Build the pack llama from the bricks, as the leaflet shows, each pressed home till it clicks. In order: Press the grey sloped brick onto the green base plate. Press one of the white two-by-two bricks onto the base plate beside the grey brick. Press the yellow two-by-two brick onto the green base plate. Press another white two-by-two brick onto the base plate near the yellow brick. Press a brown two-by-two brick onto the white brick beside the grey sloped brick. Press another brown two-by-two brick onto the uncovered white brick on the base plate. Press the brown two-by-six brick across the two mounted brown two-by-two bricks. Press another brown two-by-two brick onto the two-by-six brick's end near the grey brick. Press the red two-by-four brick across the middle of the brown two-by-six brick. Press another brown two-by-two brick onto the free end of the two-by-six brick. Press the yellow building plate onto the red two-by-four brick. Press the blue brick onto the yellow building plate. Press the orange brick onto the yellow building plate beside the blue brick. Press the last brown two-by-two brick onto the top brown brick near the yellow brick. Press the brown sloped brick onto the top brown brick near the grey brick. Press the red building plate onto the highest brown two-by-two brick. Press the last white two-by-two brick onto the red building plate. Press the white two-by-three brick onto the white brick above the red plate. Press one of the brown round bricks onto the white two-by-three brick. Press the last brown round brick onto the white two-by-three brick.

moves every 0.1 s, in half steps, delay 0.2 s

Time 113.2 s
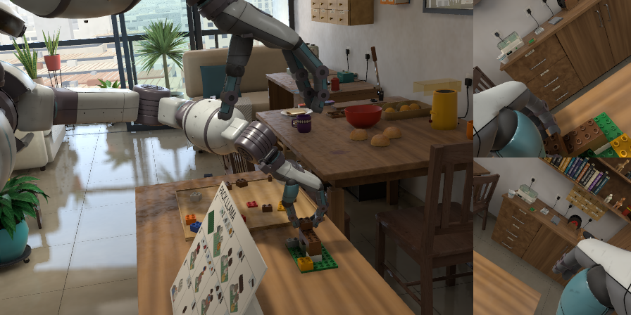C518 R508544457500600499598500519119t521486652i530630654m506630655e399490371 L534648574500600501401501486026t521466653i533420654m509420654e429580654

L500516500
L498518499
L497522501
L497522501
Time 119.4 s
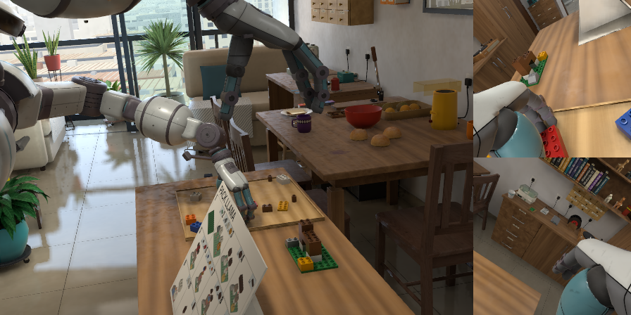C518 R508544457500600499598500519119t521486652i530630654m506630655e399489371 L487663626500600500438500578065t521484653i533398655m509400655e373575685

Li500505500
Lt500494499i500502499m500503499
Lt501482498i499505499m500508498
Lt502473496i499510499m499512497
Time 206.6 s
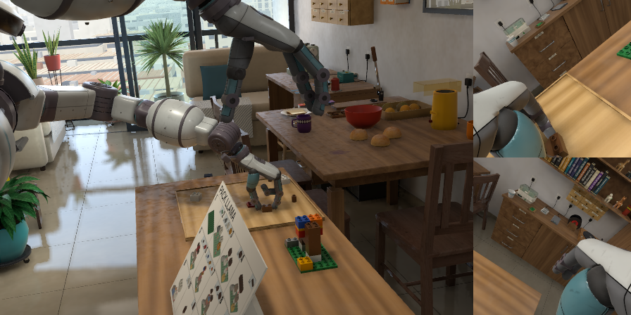C518 R508545457500600499598500519119t521486652i530630654m506630655e399489371 L512663642500600500400500500015t522467654i523418655m509446592e382579681

Lt501484496i502515496m500501496
Lt502482495i503517495
Lt502481495i503518495m500500496
L500498500m500500496
L500488500m500500496
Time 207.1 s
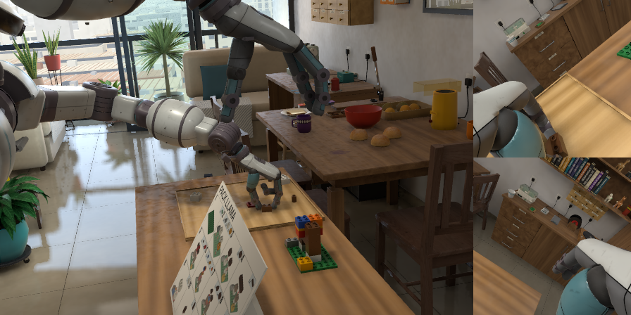C518 R508545457500600499598500519119t521486652i530630654m506630655e399489371 L512663642500600500400500500013t521466653i523420655m509446590e382579682

L503474495m500500496
L509456476500498500500
L516446452500496500500m500500496
L523442427499494502500e541490488
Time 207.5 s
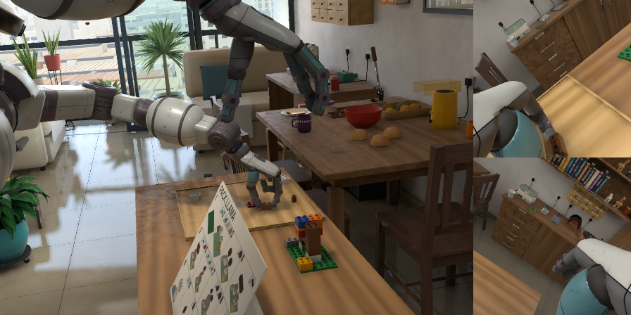C518 R508545457500600499598500519119t521486652i530630654m506630655e399489371 L512660642500600500400500500013t521466653i523420655m509446584e382578682

L528446411499494502500e554490483
L532450402500492500500m500499498e564496477
L530458402502492501500e566502471
L531460400502492501500e571504467
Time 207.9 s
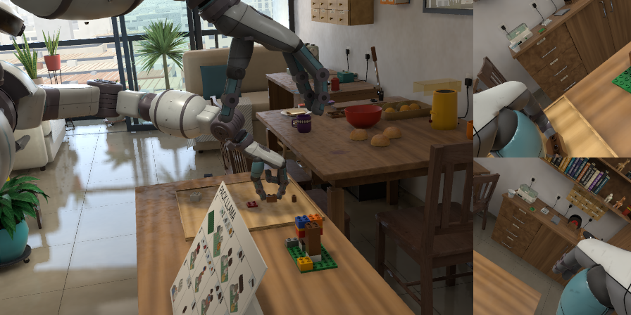C518 R508545457500600499598500519119t521486652i530630654m506630655e399489371 L517649628500600499400500496013t521466653i523420655m509446580e389576680

L534462399500492500500e575502462
L532470398499492502500e577504456
L533470396500494500500e577502452
L533474396500494500500e577502448
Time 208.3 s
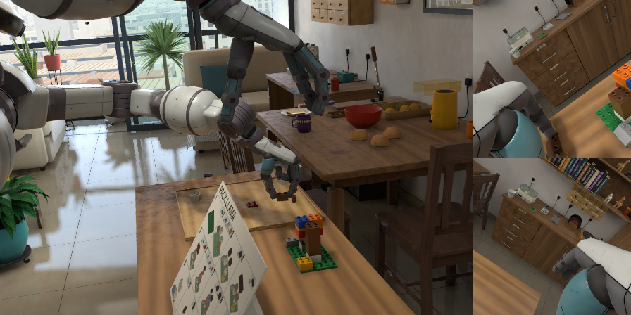C518 R508545457500600499598500519119t521486652i530630654m506630655e399489371 L523640608500600500401500490013t521466653i523420655m509445579e403577673

L531478400500494500500e576502445
L527486413500494500500e566504447
L522496429e554506454
L515504454500498500500
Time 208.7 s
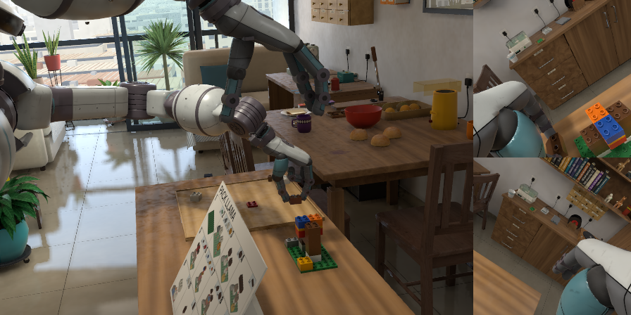C518 R508545457500600499598500519119t521486652i530630654m506630655e399489371 L530635586500600499401500485013t521466653i523420655m509445579e419577662

L507510475
L503506493
hold
L500500500
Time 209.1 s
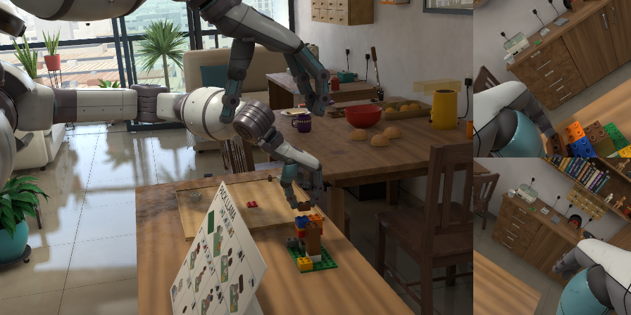C518 R508545457500600499598500519119t521486652i530630654m506630655e399490371 L533635575499600499401499483013t521466653i523420655m509445579e427579655

hold
hold
L498504499498498499500
L497506501498496499500
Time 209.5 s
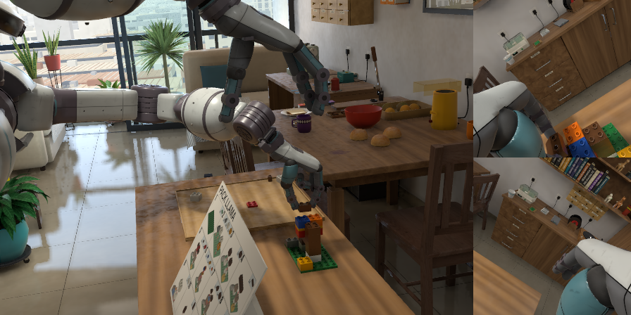C518 R508545457500600499598500519119t521486652i530630654m506630655e399490371 L534635575500600499401499483013t521466653i523420655m509445579e428579655

L497510501
L500512500
L500514500t503481495m500499500
L500512500
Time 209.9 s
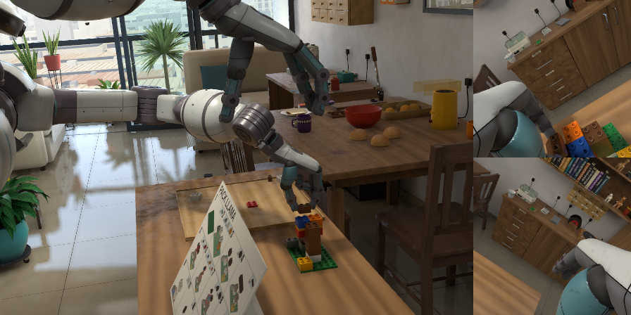C518 R508545457500600499598500519119t521486652i530630654m506630655e399490371 L533637575500600498402500481013t521466653i523420655m509445579e427580655

L500512500
L500512500
L500512500
L500510500
